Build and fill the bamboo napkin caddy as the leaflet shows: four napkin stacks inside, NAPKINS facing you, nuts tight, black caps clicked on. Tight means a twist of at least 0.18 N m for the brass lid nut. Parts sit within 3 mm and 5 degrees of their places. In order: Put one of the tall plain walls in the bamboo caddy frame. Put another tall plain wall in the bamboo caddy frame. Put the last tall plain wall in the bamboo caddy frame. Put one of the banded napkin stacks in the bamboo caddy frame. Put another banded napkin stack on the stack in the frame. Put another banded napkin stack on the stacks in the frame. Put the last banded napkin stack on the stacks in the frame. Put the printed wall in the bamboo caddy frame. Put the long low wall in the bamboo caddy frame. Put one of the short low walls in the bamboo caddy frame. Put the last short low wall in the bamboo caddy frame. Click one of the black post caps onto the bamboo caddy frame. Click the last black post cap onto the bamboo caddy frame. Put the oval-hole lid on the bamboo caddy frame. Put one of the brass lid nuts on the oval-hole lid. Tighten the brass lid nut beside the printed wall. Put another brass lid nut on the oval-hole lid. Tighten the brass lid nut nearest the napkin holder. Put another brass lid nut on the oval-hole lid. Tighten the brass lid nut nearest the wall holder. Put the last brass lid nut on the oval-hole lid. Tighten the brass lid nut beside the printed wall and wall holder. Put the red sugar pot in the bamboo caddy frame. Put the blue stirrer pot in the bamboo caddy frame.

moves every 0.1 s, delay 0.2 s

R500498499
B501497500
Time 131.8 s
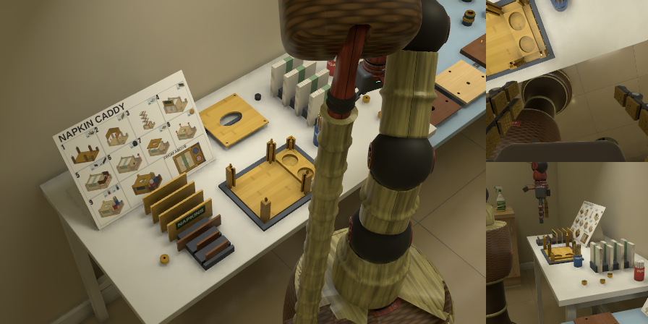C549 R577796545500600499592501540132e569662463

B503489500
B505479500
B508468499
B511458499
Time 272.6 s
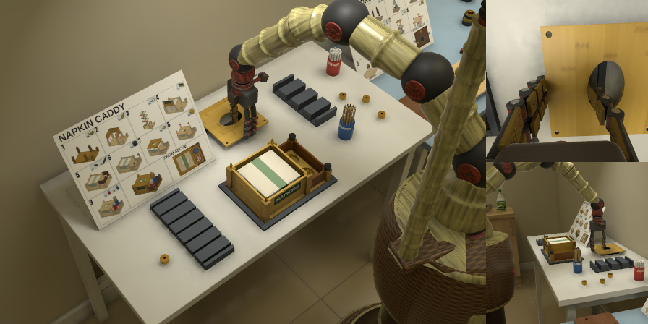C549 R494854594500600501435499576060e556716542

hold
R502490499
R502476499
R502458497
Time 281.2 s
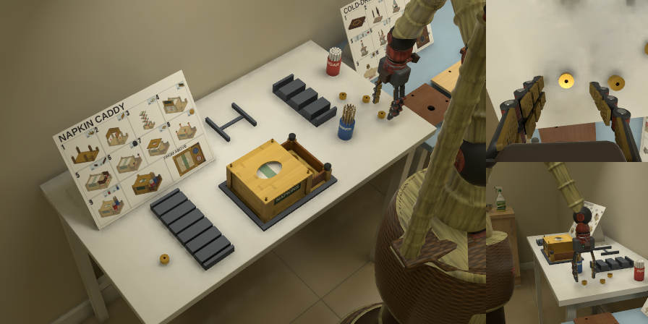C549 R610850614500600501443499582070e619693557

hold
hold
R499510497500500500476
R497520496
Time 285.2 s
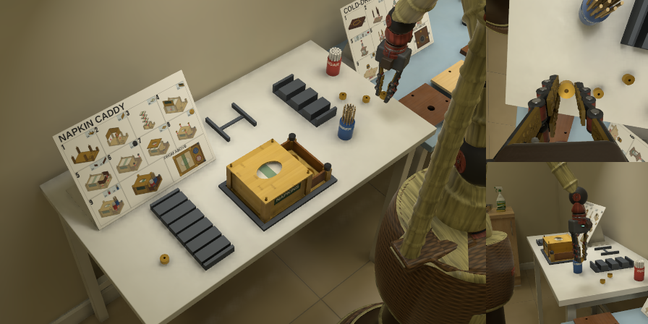C549 R604828607500600501416499555023e617677541

R461493453499474500500
R462496452498474500500
R462497452498473501500
R461498453499473501500
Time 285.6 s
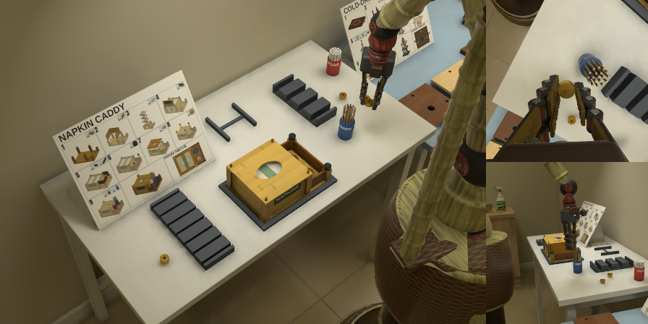C549 R588822588501600502402501519023e612670527

R461498453499474501500
R462497452499474501500
R462497452499474501500
R462498452499474501500
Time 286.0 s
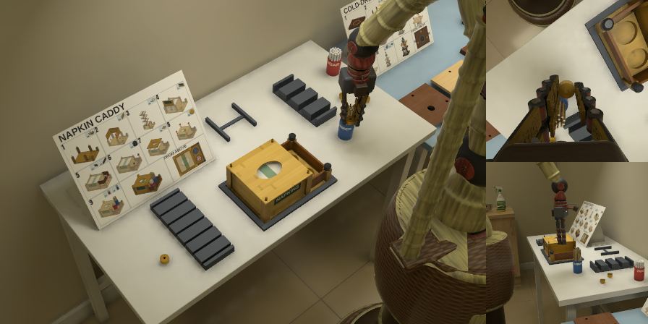C549 R571821568501600501402501480023e605667517

R462498452498474501500
R463498454498475501500
R465498457499478501500
R472498464499485501500
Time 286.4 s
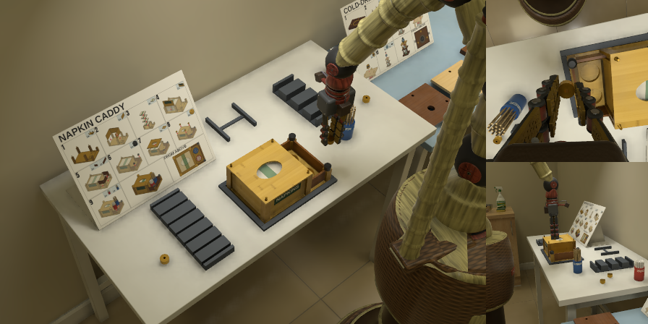C549 R555821548501600502417502445023e600666507

R481498474499493501500
R490498486498497501500
hold
hold
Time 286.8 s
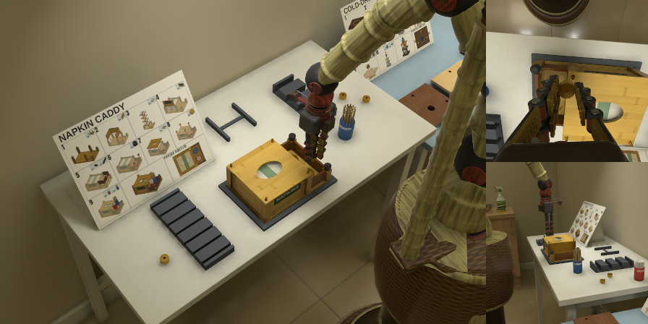C549 R543820533501600502431502427023e595666501

hold
hold
hold
R500506499
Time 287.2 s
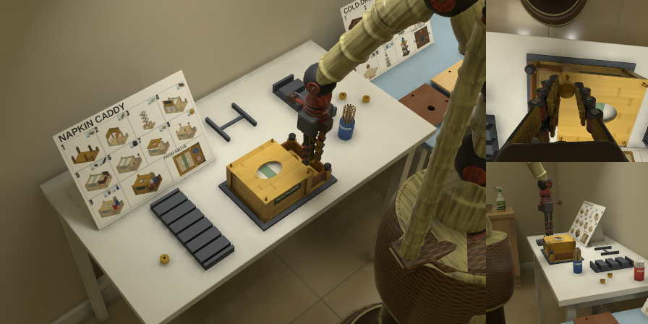C549 R542820532500600500432500427023e595666501

R500513499
R500516499
R500513500
R502510499
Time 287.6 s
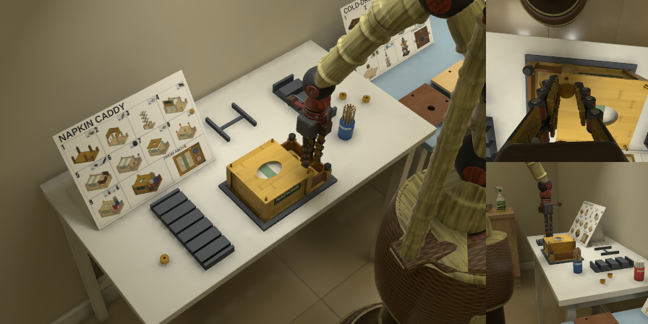C549 R541824532500600500432500427023e592668502

R502507499
R502505499
R501505500
hold
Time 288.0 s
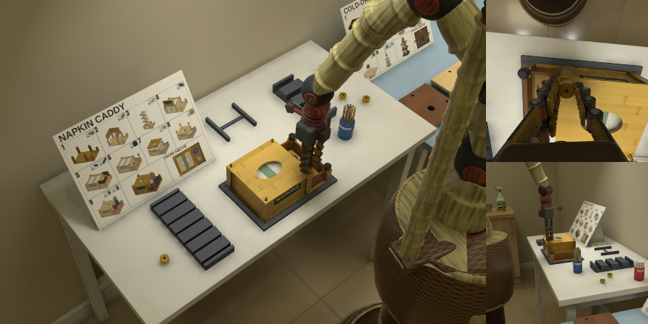C549 R541829532500600500432500427023e588670504

hold
hold
hold
R501500499500508500500
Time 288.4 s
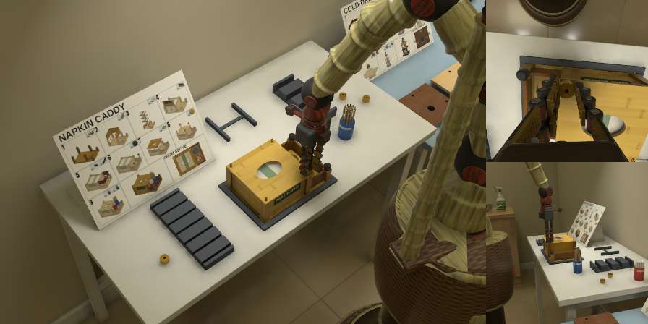C549 R541831532500600500432500427023e587671505

R501503499500518500500
R501502500500533501500
R501500500500547501500
R501500500500554500500
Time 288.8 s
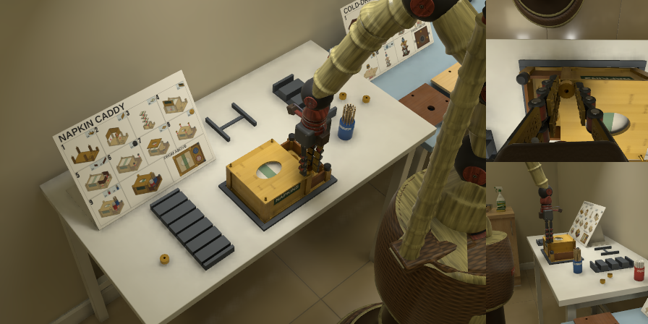C549 R541831532500600500423500436023e587672505

R501500499500555501500
R501500499500555501500
R501500499500555501500
R501500499500554501500
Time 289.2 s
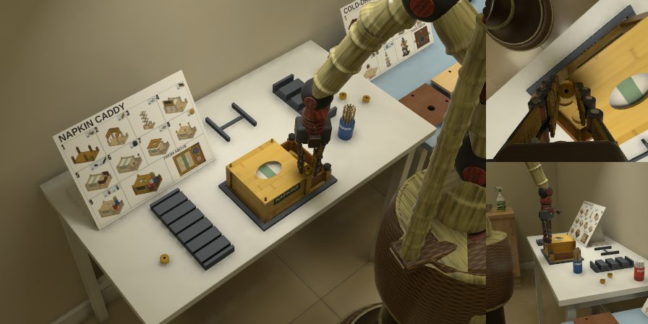C549 R541832532500600500400500505023e587672505

R501500499500554501500
R501500499500555501500
R501500499500555502500
R501500499500555502500
